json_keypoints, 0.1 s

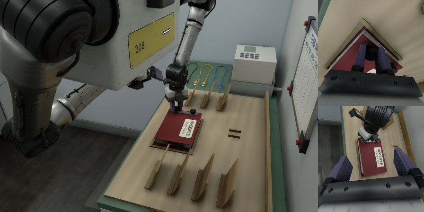R -92 274 285, 20 81 -55, 88 10 47, 94. L -51 449 74, 0 -1 -100, 73 68 0, 25. Base. Camera 364 -507 721, -40 75 -52, 89 46 -2
{"right": {"points": [-116.1, 177.2, 351.1, -141.7, 268.6, 258.3, -41.8, 280.0, 311.9]}, "left": {"points": [-51.8, 449.6, 193.7, -34.9, 463.9, 73.6, -67.9, 433.3, 73.7]}, "base": [0.0, 0.0, 0.000]}

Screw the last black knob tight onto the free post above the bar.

{"right": {"points": [-116.3, 177.8, 351.1, -141.8, 269.3, 258.2, -41.9, 280.7, 311.9]}, "left": {"points": [-52.1, 451.0, 193.7, -34.3, 455.4, 73.7, -68.8, 446.1, 73.6]}, "base": [0.0, 0.2, 0.000]}
